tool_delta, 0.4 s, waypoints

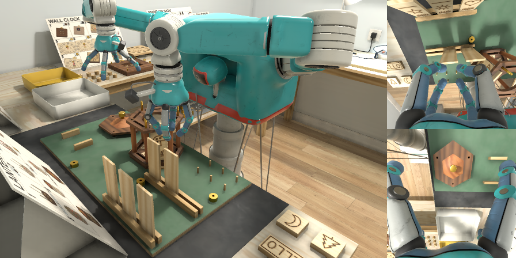R -274 318 981, 1 100 1, -100 1 1, 126, tips 0 -94 108, 94 0 109, 0 92 111, -94 0 109. L -47 329 592, 1 100 0, -99 1 13, 30, tips 0 22 123, 22 0 123, 0 -22 123, -22 0 123. Base. Camera 524, 1 48 88, 100 -2 0

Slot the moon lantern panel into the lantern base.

R500500500t500500500i500500499m500502498r500500500 L507497500500500488501t500500500i501500500m500500500r500500500 B500500500
